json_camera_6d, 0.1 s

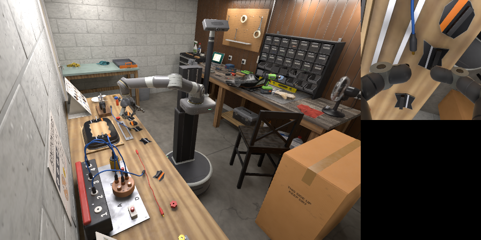R -413 -23 1523, 2 88 47, 61 -39 70, 24, tips 0 -25 158, 30 125 157, 0 23 161, -30 125 157. Base. Camera 867, 5 -87 -49
{"arm": {"position": [-0.413, -0.023, 1.523], "rotation": [-0.795, -0.271, 0.543, 0.606, -0.386, 0.695], "gripper": 0.024, "thumb": [0.000, -0.025, 0.158], "index": [0.030, 0.125, 0.157], "middle": [0.000, 0.023, 0.161], "ring": [-0.030, 0.125, 0.157]}, "base": [0.000, 0.000, 0.000]}

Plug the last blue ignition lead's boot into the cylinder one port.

{"arm": {"position": [-0.414, 0.016, 1.535], "rotation": [-0.799, -0.206, 0.565, 0.597, -0.383, 0.705], "gripper": 0.024, "thumb": [0.000, -0.025, 0.158], "index": [0.030, 0.125, 0.157], "middle": [0.000, 0.023, 0.161], "ring": [-0.030, 0.124, 0.157]}, "base": [0.000, 0.000, 0.000]}
